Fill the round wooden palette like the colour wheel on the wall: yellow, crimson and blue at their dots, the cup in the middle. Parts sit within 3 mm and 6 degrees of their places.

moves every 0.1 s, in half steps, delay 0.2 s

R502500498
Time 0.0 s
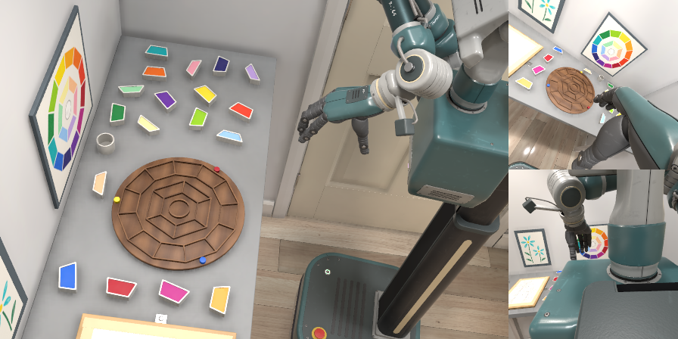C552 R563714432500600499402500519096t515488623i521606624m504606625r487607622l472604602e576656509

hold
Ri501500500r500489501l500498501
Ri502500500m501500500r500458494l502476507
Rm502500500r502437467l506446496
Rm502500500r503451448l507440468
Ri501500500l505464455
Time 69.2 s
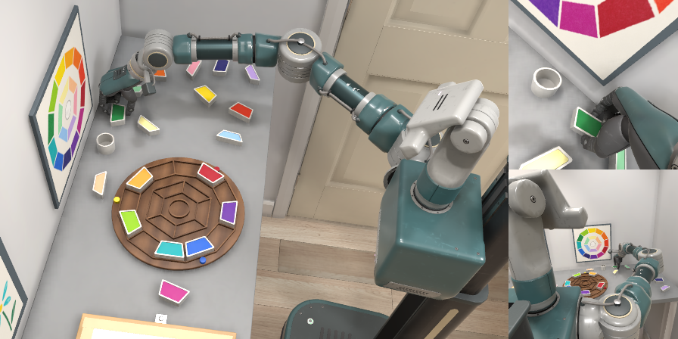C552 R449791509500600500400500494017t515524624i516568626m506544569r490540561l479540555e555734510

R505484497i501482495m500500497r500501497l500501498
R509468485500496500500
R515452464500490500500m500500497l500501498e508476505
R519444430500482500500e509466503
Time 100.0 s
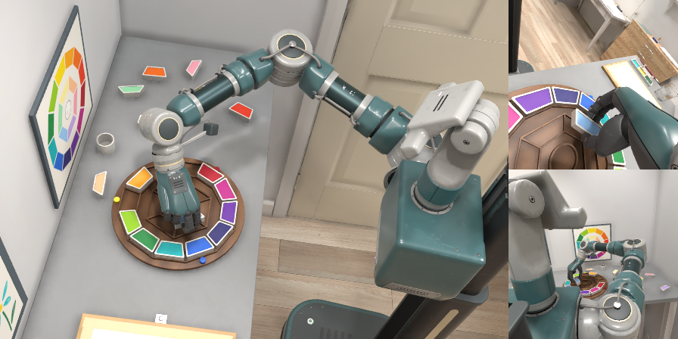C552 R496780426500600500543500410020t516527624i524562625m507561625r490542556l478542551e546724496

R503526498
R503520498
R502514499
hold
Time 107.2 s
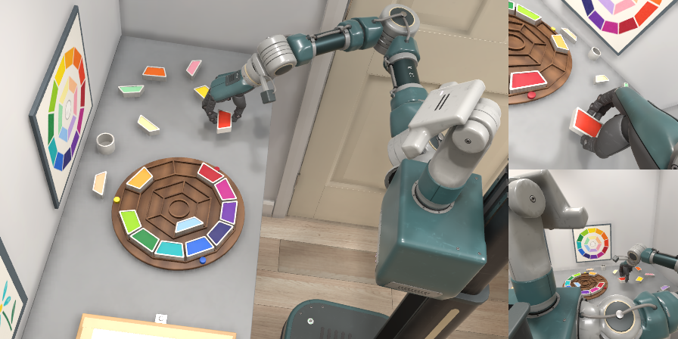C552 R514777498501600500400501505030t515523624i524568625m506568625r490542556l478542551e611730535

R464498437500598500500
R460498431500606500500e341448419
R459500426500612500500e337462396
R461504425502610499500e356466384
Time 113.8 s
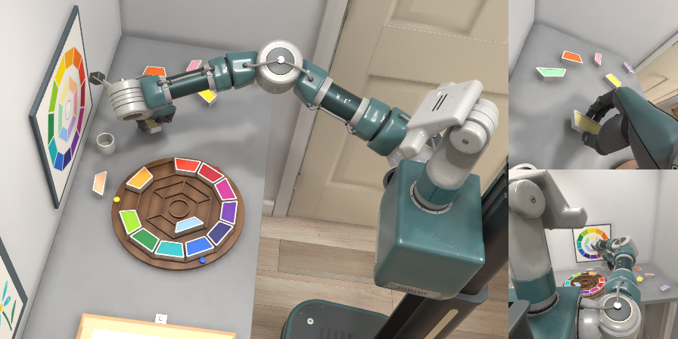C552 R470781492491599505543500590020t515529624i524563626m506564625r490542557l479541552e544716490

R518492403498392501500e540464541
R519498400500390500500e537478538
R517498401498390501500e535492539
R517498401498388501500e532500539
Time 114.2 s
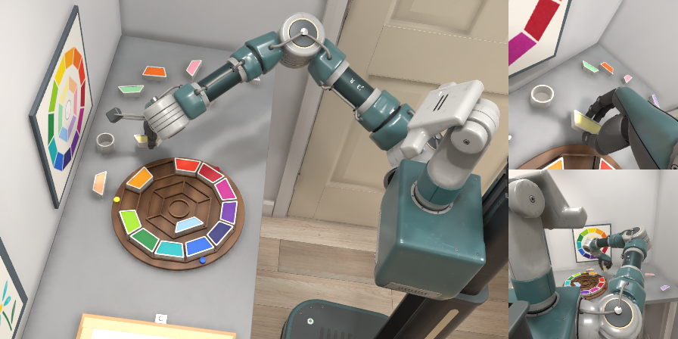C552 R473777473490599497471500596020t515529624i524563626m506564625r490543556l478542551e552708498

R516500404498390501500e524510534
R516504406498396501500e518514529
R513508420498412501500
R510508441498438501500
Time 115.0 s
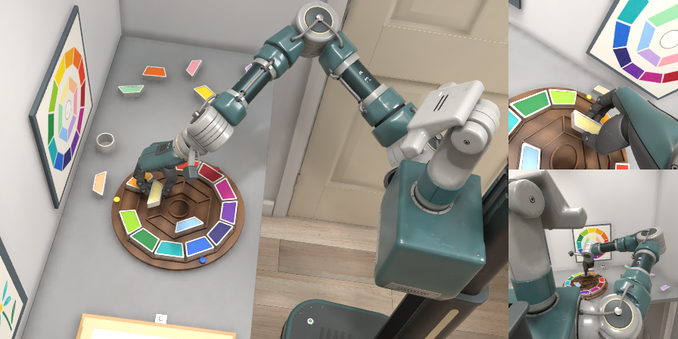C552 R478779443499599490400500509020t515529624i524563626m506564625r490543556l478542551e558712507

hold
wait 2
R502502499
hold
hold
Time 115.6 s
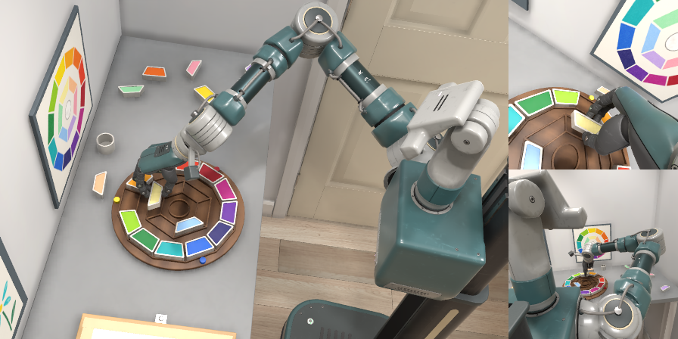C552 R478779443499599490400500509020t515529624i524563626m506564625r490543556l478542551e558712507

hold
R501508497
R501518497500502500500
R501526497
R501526497
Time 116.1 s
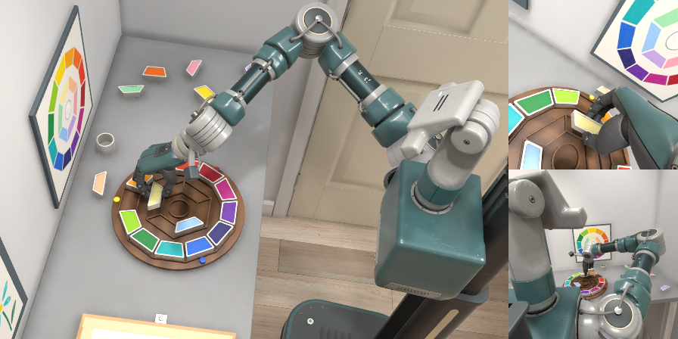C552 R478781443499599490400500509020t515529624i524563626m506564625r490543556l478542551e557713507

R501520497
R502514499
hold
hold
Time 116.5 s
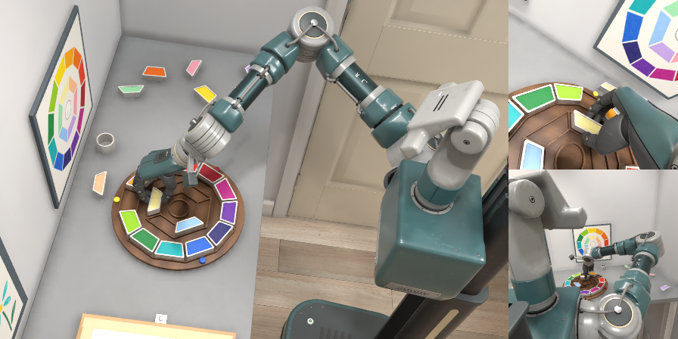C552 R478785443500599489400501510020t515529624i524563626m506564625r490543556l478542551e556715507

hold
R503500498t500509498i499495499m500496499
Rt501500500i500499500m500499500
R502502499t500499500i500501500m500501500
R502500499t500499500i500502500m500502500
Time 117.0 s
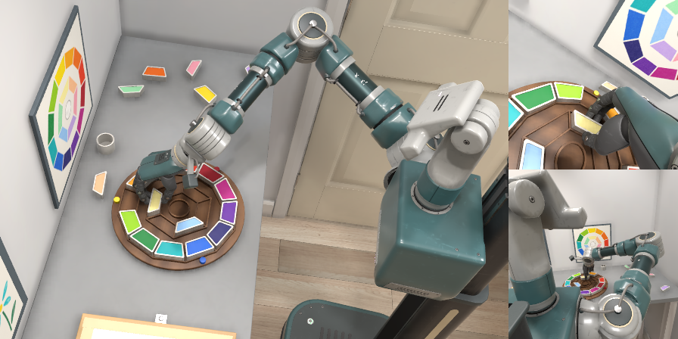C552 R478786443499599489400500510021t515528625i524564626m506564625r490543556l478542551e556716507

R501490497t500499500i500502500m500502500
R501478497t500498500i500503500m500503500
R501464497t500493500i500508500m500508500r500500503l501498502e506480498
R501458502501502502500t500490500i500510500m500510500r500499504l501497503e510476501
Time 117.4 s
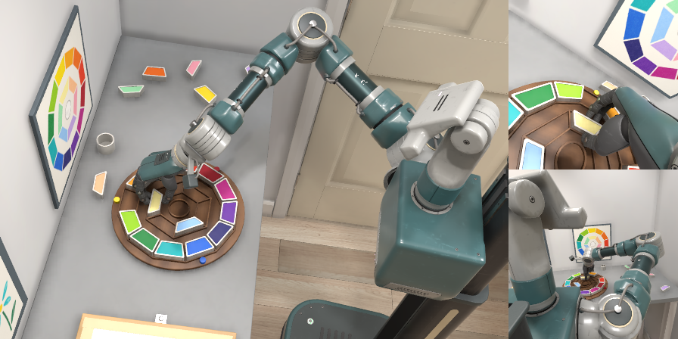C552 R478785443500599489400501510025t515526625i524566626m506567626r490543556l478542551e557715507

R498462518501510502500r500497504l500499504e512482504
R492474543500520500500r500498505l500499503e514494510
R483488577500534500500t500499500r500499505e518498517
R475496602500544500500l500500502e519502519
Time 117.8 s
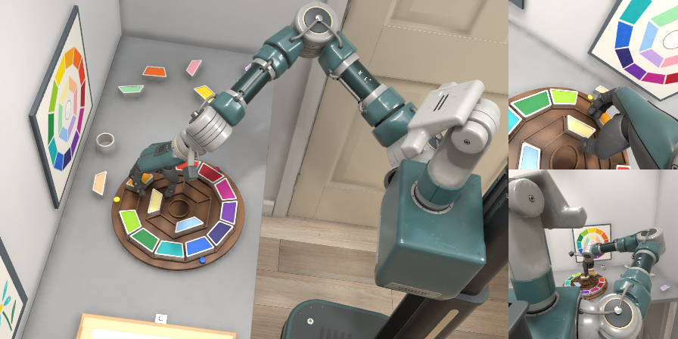C552 R478778446498599490401500514044t515517625i524576626m506577626r490540561l478539555e559711508

R472498618500552500500r500500502e515506516
R472498623500556500500r500500502l501500502e510508512
R472500626502556499500l501500502e505508508
R472500626502556499500e497508502
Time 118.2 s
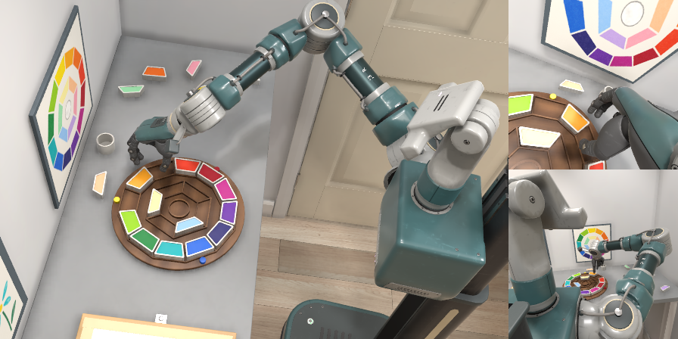C552 R472777467495599490411500545045t515517625i524577626m506577626r490540565l478539557e563712511

R470500624502556499500l500500502e491510497
R470498624503556501500l500500501e486514493
R470500624503556501500e476518485
R470502624501554502500e468522480
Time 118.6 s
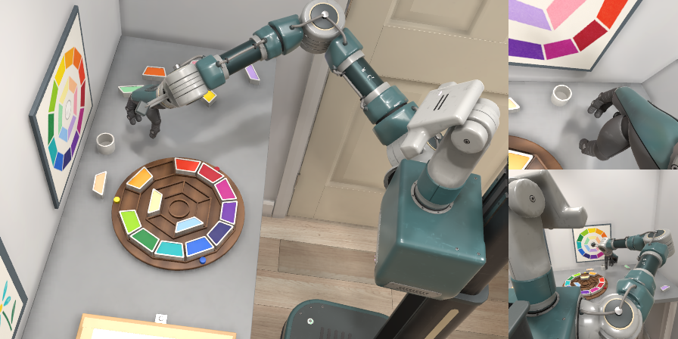C552 R466777494493599493435501576045t515517625i524577626m506577626r490540566l479539559e562714511

R471510617501552502500e461530473
R476520606502548499500e453538464
R482522576502536499500
R490516547503522501500
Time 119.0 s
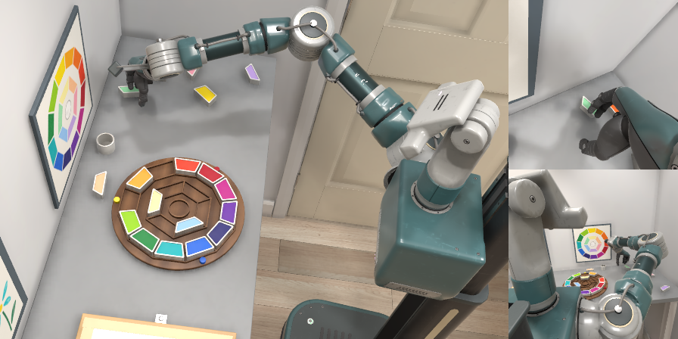C552 R460778517490599496464501593045t515517625i524577626m506577626r490540566l479539560e557717508

R497506521501510502500
hold
hold
hold
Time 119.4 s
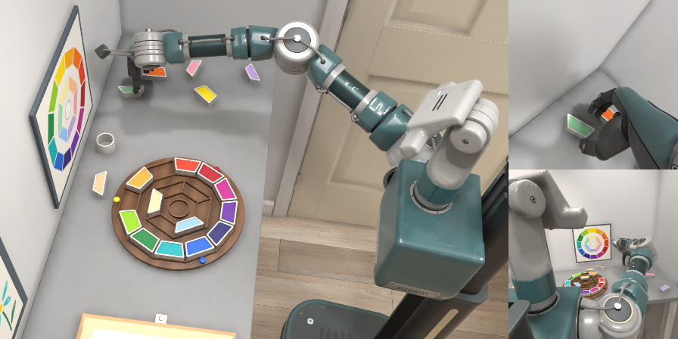C552 R458781529490599498482500598045t515517625i524577626m506577626r490540566l479539560e551722503

R501500497
hold
R501504497t500506500i500493500m500494500
R501510497
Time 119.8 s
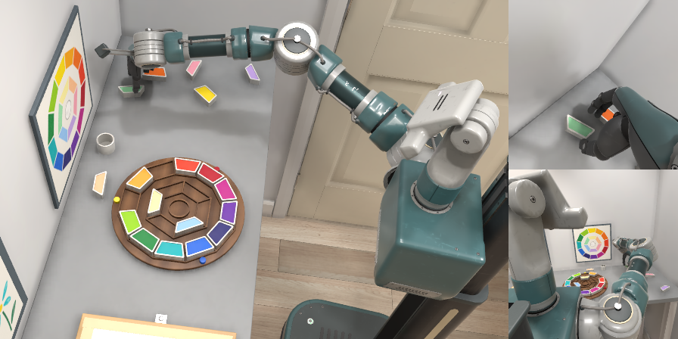C552 R457782529490599498482500598045t515517625i524577626m506577626r490540566l479539560e551723503

R501520497t500506500i500493500m500494500
R500524496t500505500i500493500m500494500
R500526496t500505500i500493500m500494500
R500524496t500506499i500493499m500494499
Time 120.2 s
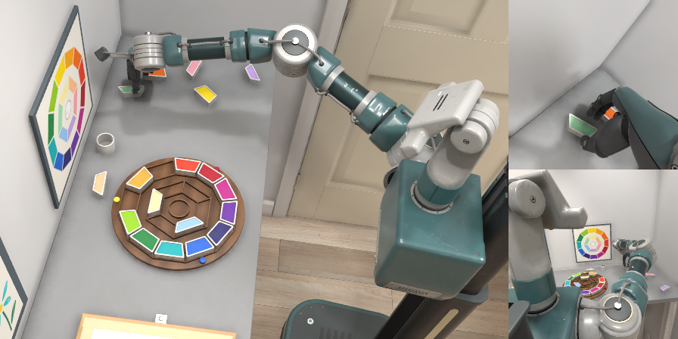C552 R457785529490599498482500598032t515523625i524569626m506570626r490540566l479539560e550724503

R501518497t500506499i500493499m500494499
R501510497t500501500i500498500m500495500
R501506497t500503499i499497499m500499500
Rt501511497i498494498m500498498r500500498l500500498
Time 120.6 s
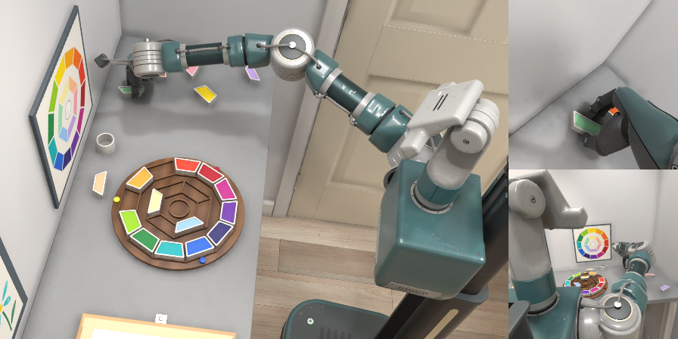C552 R457789529490599498482500598022t515526625i525563626m506563625r490540566l479539560e550727502

R502502496t502518495i498492497m500495497r500500497
Rt502519495i499491497m500493497r500500497l501500497
Ri499490497r500500497
Rt502517495r500500497l501501497
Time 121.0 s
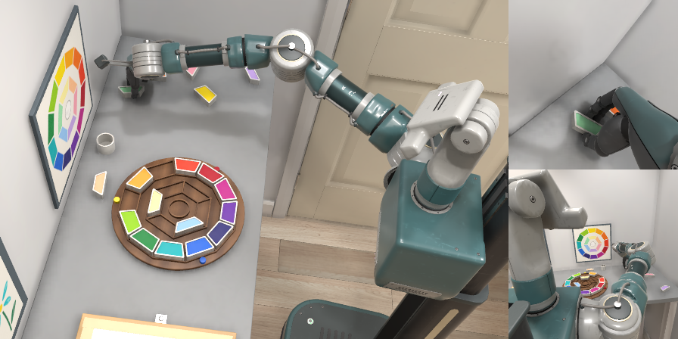C552 R456790529490599498482500598020t515528624i524563626m507563625r490540564l479539557e549727502

Rr500500497
R503496498r500500497l500500498
R505488497r500500497l500500498
R507470486500492500500
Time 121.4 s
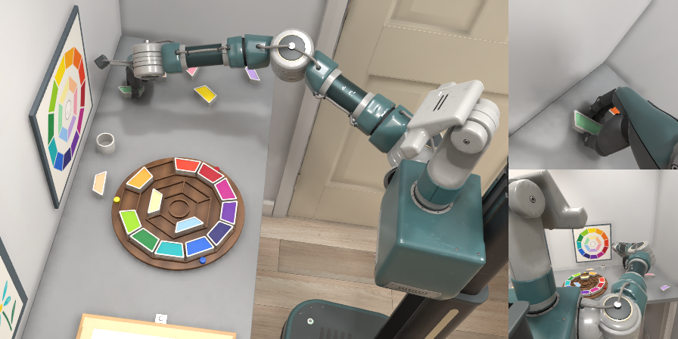C552 R456790529490599498482500598020t515528624i524562626m507563625r491540560l479540554e549727502

R512450466501478502500e523464521
R516442437501458502500r499501498l500501499e541454533
R526450407500436500500e553456542
R531466385500422500500e557468544
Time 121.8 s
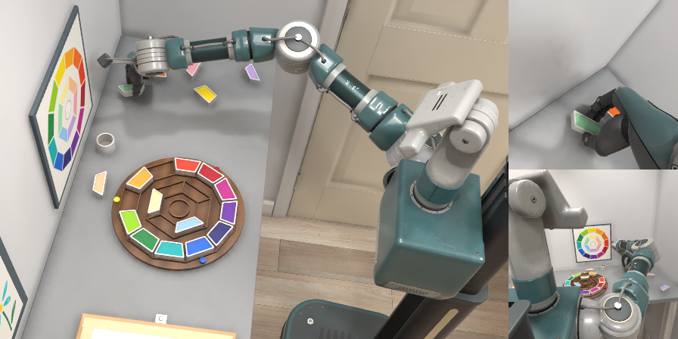C552 R458783524490599497472500596020t515528624i524562626m507563625r491540558l479540553e552723505

R534482376500414500500r500502499l500501499e550486541
R534492371498412501500e541496533
R534498368497412499500
R534498368498412501500
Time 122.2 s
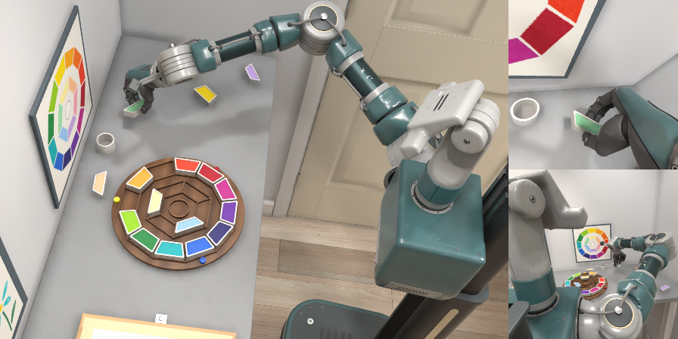C552 R464778501493600493426500567020t515528624i524562626m507563625r490542556l478541551e563715513

R534500368500410500500
R532498370500410500500e497514502
R532498370497410499500e483514492
R534498368497412499500
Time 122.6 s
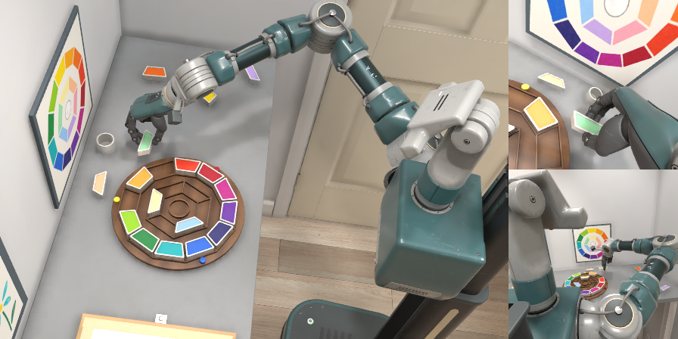C552 R471777472500600491400500504020t515528624i524562626m507563625r490542556l478542551e568717517

R534500368497412499500
R531502371498414501500
R529506379498418501500e446538461
R526510400497432499500e451532460
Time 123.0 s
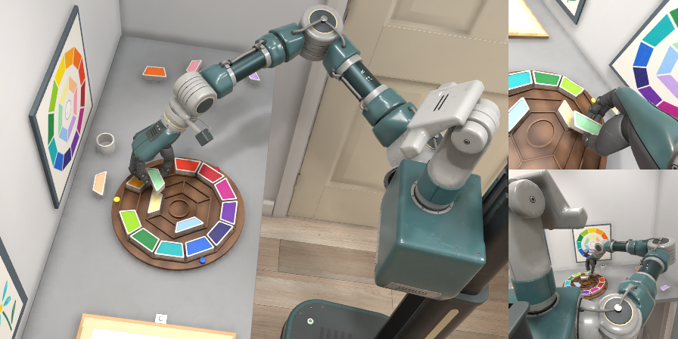C552 R478778446506600492416500445020t515528624i524562626m507563625r490542556l478542551e561722513

R519510430497452499500
R511508462500474500500t503517495r500501499
R505504482500490500500
R503500493
